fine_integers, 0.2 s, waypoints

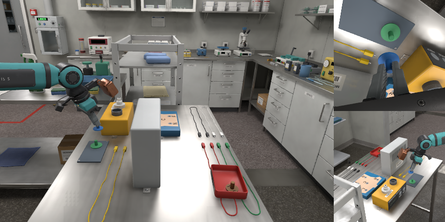R 616 364 1001, 31 20 -93, -55 84 0, 12. Base. Camera 763 -503 1398, 15 91 -38, 99 -16 2
61638,36395,100116,-7941,26597,1496,1188,0,0,0

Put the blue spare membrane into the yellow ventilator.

64333,42666,102855,-8611,26342,1648,891,-4,-2,-1
